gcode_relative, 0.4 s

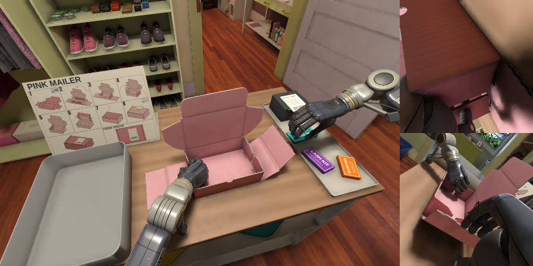R 491 -191 129, -1 41 -91, -3 91 41, 40, tips 15 20 124, 21 75 125, 4 74 125, -12 75 121, -27 77 109. L 512 182 37, 87 19 -46, -18 98 7, 0, tips 15 -36 106, 20 -50 108, 6 -46 63, -10 -43 56, -22 -42 51. Base. Camera 154 183 584, 68 -8 -73, -18 -98 -5

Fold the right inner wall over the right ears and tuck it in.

T1 G91 G1 X-0.1 Y-2.8 Z-14.9 A2.2 B0.1 C0.1 S39.8
T2 G91 G1 X0.0 Y-0.5 Z0.2
